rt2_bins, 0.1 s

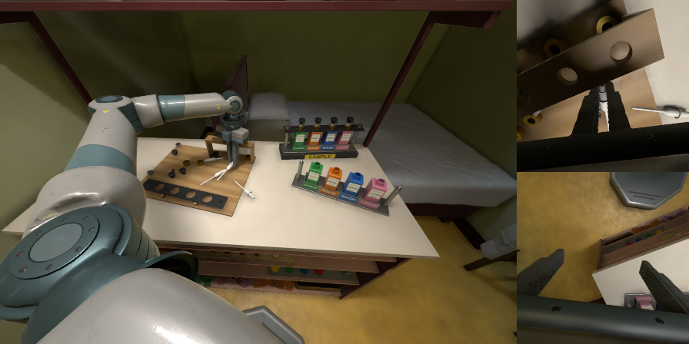R 439 -282 258, 0 0 -100, 0 100 0, 128. L 546 470 45, -13 -1 -99, 6 -100 0, 13. Base. Head 34 44. Camera 123 47 554, 59 40 -70, 56 -83 0

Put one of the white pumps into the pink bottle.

0 128 128 128 128 128 128 0 132 111 143 130 115 129 255 128 128 128 128 128
